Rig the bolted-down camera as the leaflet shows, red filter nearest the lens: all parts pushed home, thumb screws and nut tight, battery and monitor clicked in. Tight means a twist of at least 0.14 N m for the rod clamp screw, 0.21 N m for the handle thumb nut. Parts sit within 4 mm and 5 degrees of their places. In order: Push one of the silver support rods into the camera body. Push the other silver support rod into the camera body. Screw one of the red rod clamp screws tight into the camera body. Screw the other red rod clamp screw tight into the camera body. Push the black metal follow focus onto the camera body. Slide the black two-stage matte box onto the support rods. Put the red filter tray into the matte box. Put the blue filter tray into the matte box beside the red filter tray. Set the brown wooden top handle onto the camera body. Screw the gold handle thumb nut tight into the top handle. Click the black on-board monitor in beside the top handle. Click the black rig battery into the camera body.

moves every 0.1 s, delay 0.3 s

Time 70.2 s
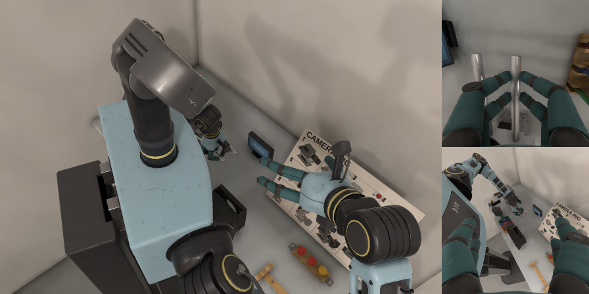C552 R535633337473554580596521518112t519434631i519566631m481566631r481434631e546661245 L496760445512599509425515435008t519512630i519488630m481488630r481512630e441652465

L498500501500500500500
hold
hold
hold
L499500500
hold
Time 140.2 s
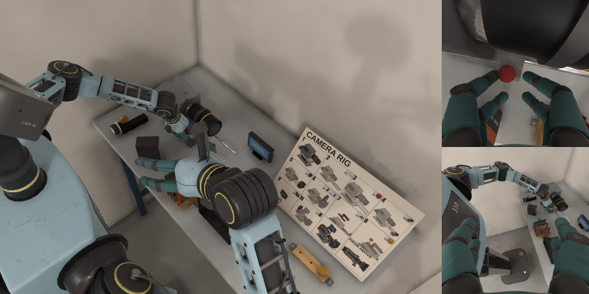C552 R479632342448554566584521549112t519434631i519566631m481566631r481434631e522661259 L464752463518595525581500441032t518518631i519470633m481482631r481519631e388665437

L477499481i500498501
L488500475t500490499i500497501
L504500477t500488498e506501500
L520501485t500494499e521503500
L528500497t500500499
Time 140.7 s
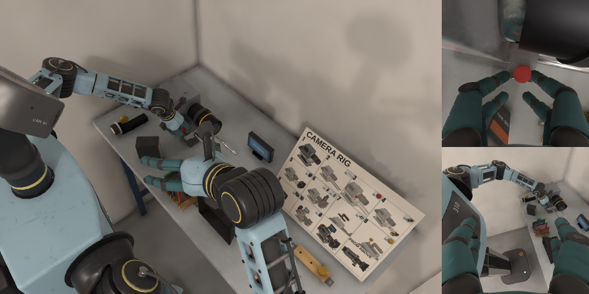C552 R481633342448554566584522549112t519434631i519566631m481566631r481434631e522661258 L459752465519595525580500440026t519527632i519485630m481482631r481519631e381664438

L527499508t500502500i500499500
L516499516
L508499527
L496500526i500513498
L482500517i500515498
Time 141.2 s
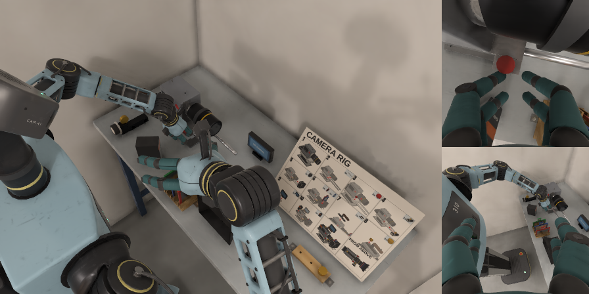C552 R480632343448554566584521549112t519434631i519566631m481566631r481434631e523661259 L463753460517595525581501441024t519517630i519477632m481482631r481519631e386665438

L473499503i500509498
L471498491
L477499481i500499500
L488500474t499490498i500497501
L503500477t499488498
